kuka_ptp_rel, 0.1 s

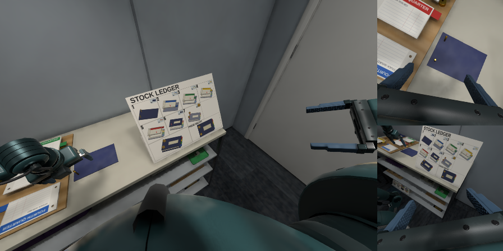R joints -35 45 74 122 -62 93 -63, 277 -411 272, 57 64 -52, 82 -50 28, 110. L joints 35 72 -47 126 -133 85 83, 412 354 86, 36 22 -91, 55 -84 2, 110. Torso joints 390. Base. Camera 109 -17 520, 70 -15 -70, -21 -98 0

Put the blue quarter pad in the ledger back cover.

L: PTP_REL {A1 -0.78, A2 0.23, A3 0.54, A4 -0.46, A5 -0.25, A6 2.16, A7 6.03}
